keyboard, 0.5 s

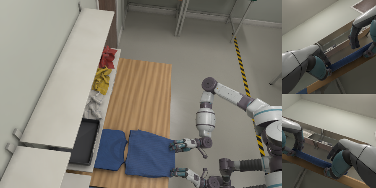R 316 1392 538, -89 39 -22, -41 -91 4, 37, tips 22 30 153, 30 87 154, 6 89 154. L 304 1397 382, -89 42 17, 41 91 -8, 1, tips 21 -50 151, 30 -72 154, 5 -72 154. Base. Camera 2194, 5 81 58, 100 -7 0

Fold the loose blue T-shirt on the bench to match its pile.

R> a3 f3 w2 x12 thumb -1 -2 1 index 0 -4 1 middle 0 -7 1 L> x1
